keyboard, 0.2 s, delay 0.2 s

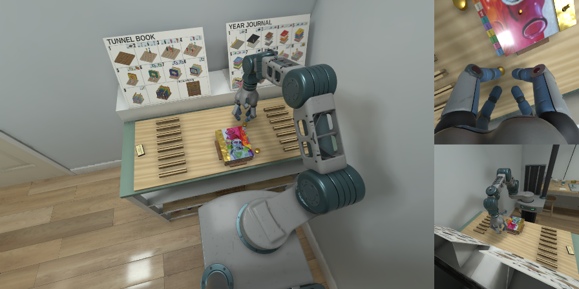R 130 663 583, -4 99 -11, -56 7 83, 37, tips 0 -28 157, 28 0 157, 0 28 158, -28 0 157. Base. Head -10 58. Camera 738, 0 85 53, 100 0 0

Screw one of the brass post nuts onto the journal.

> d3 f14 s5 i2 e4 l1
